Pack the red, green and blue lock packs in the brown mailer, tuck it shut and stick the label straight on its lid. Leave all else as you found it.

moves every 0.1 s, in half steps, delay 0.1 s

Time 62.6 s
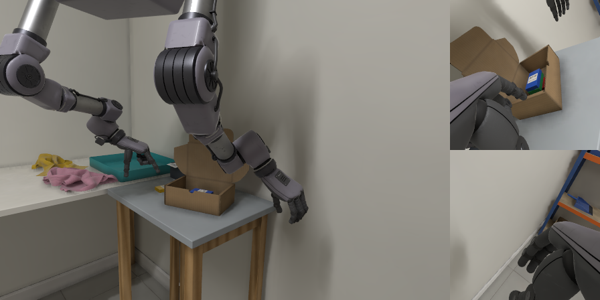C511 R546580434505597525589506456036t515522624i523572625m505572625r487572621l466573609e483493373 L426571491519598507403520486072t515512623i526395625m505456574r489460566l473462560e374494417

R460514515489448532500t500496500i500504500m500504500r500504500l499504500 L515508500476474491500
R461508520491446531500t500499500i500501500m500501500r500501500l500501500 L516508501476472489500
R458502523496442528500t500495500i500505500m500505500r500504500l499505500 L516508501474470488500
R457498525502442523500t500499500i500501500m500501500r500501500l500501500 L515506500474472488500
R455494526505440520500t500496500i500504500m500504500r500504500l499504500 L515506500472472490500
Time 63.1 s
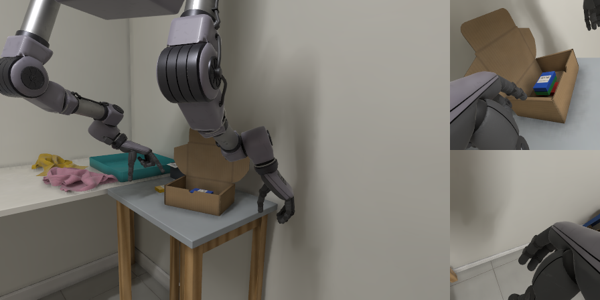C511 R533582439471595513596529502045t515517624i523577625m505577625r487577621l465578609e484492370 L430573491529595491412522457072t515512623i526395625m505456574r489460566l473462560e375495419

R456490529508440517500t500499500i500501500m500501500r500501500l500501500 L515506504472472490500
R458484529511440514500t500495500i500504500m500504500r500505500l499504500 L515506504474472488500
R459480532516438511500t500499500i500501500m500501500r500501500l500501500 L516506503472470488500
R460478530519440508500t500496500i500504500m500504500r500504500l499503500 L513504504472472488500
R461476532522442504500t500499500i500501500m500501500r500501500l500501500 L515504506472472488500
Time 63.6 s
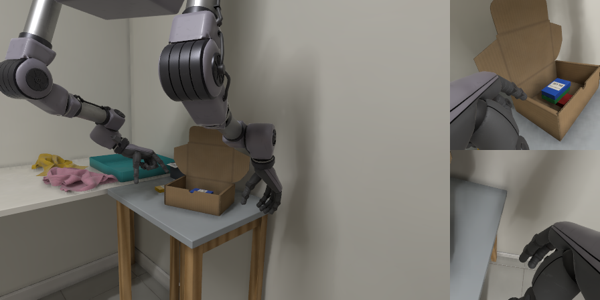C511 R523578446457590503579536550051t515514624i523580625m505580625r486580621l465581609e485491369 L435574491541588477428517433072t515512623i526395625m505456574r489460566l473462560e377496420

R461472534525442499500t500496500i500504500m500504500r500504500l499504500 L512504508474472488500
R463468535528444496500t500499500i500501500m500501500r500501500l500501500 L513506506474472488500
R465464536531446494500t500496500i500504500m500504500r500504500l499504500 L513504506473472486500
R464462537534446491500t500499500i500501500m500501500r500501500l500501500 L512504508473472486500
R467460536537450488500t501495500i500504500m500504500r500504500l499504500 L512504510472472488500
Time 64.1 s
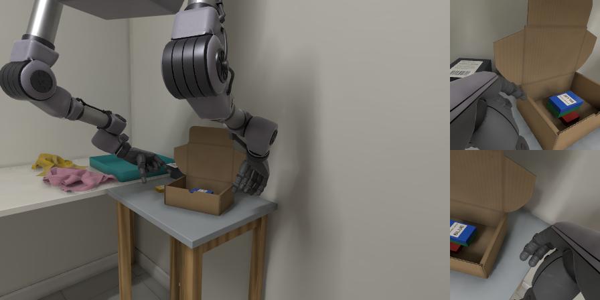C511 R513570456459591503543517589058t514510624i524583625m505584625r486584622l464585609e487490367 L439575492558575470449505414072t515512623i526395625m505456574r489460566l473462560e378497422

R468456537540452485500t501493500i501507500m500506500r499506500 L512504508472472488500
R470452537540456483500t500490500i501510500m500510500r499509500l499504500 L512504508473474486500
R470450539541458481500t500489500i501511500m500511500r499511500l499506498 L512504510473474486500
R470446539544460477500t500489500i501510500m500511500r499511500l498509497 L511506514473472486500
R472442540545464476500t500489499i501510499m500511500r499509500l498508496 L513506514473472486500
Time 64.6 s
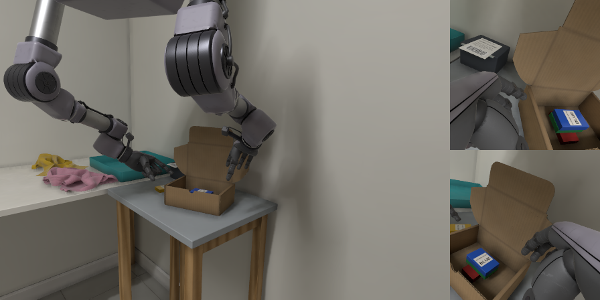C511 R504556468471593525498474597086t515497624i525597626m505597625r485597622l463591608e489489364 L443576495576557469473484405072t515512623i526395625m505456574r489460566l473462560e380498424

R474440538545468474500t500491499i501508499m500509500r499507500 L513510514476476489500
R475438536545472474500m500506500r499506500l498507497 L516512517480480490500
R480442532543478475500 L520514516482482491500
R484454525533484480500l499506497 L520512516486486492500
R492474514520490489500l499504498 L512508510493492496500
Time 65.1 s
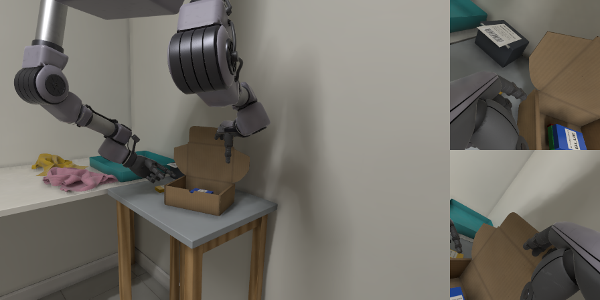C511 R499542477483584551470447579096t515488623i526605624m505606625r484606622l461599605e490488363 L447578499586545474488469406072t515512623i526395625m505456574r489460566l473462560e383499427

L505502506
hold
L500500500
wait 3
Rt505502501i500503499m500501500
Rt535523502i501512494m500509499r500503499
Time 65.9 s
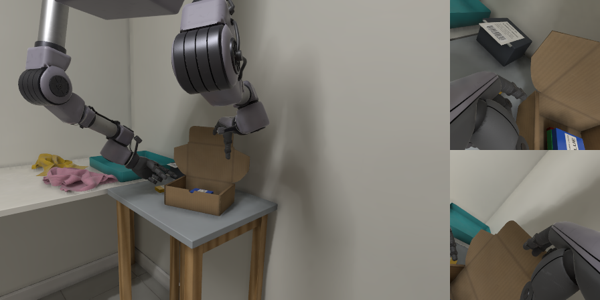C511 R498539478483582555466443575096t515488623i526605624m505606625r484606622l460602603e492488362 L448578500587544475489468406072t515512623i526395625m505456574r489460566l473462560e384499428

Rt558554489i502522488m500522494r499512496l499504497
Rt554582469i504532476m500536485r497525488l498508495
Rt517590453i503526480m500532483r497528484l497515488
Rt487567461i502517484m500524484r498520486l496517485
Ri501507493m500512490r499510492l497511489
